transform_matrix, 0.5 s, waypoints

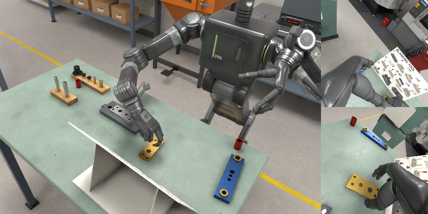R 522 -73 66, 0 0 -100, -3 100 0, 61, tips 15 9 124, 24 85 126, 6 85 126, -10 41 66, -22 40 59. L 406 216 369, 57 -68 -47, -55 -73 40, 96, tips 15 12 123, 21 -106 124, 4 -106 125, -13 -107 122, -28 -104 102. Base. Camera 1087 369 816, -63 -45 -63, -61 79 5
right matrix: -0.999 -0.032 -0.001 0.522 -0.032 0.999 0.001 -0.073 0.001 0.001 -1.000 0.066; gripper: 0.061; thumb: 0.015 0.009 0.124; index: 0.024 0.085 0.126; middle: 0.006 0.085 0.126; ring: -0.010 0.041 0.066; little: -0.022 0.040 0.059
left matrix: 0.614 -0.551 0.565 0.406 -0.033 -0.734 -0.679 0.216 0.789 0.398 -0.469 0.369; gripper: 0.096; thumb: 0.015 0.012 0.123; index: 0.021 -0.106 0.124; middle: 0.004 -0.106 0.125; ring: -0.013 -0.107 0.122; little: -0.028 -0.104 0.102
base: 0.000 0.000 0.000

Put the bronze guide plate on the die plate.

right matrix: -0.996 -0.093 -0.002 0.520 -0.093 0.996 0.000 -0.064 0.002 0.000 -1.000 0.052; gripper: 0.063; thumb: 0.015 0.008 0.124; little: -0.021 0.039 0.059
left matrix: 0.612 -0.552 0.566 0.406 -0.034 -0.734 -0.679 0.215 0.790 0.396 -0.468 0.370
